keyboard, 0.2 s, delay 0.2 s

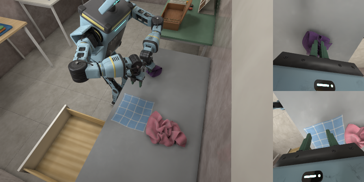R -31 811 624, 1 100 0, 88 -1 -47, 50. L 77 921 848, 18 97 19, -72 0 69, 8. Base. Camera 1792, -3 82 57, 100 4 0

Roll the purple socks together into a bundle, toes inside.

L> d17 r16 w20 k4 q4 j4 x1
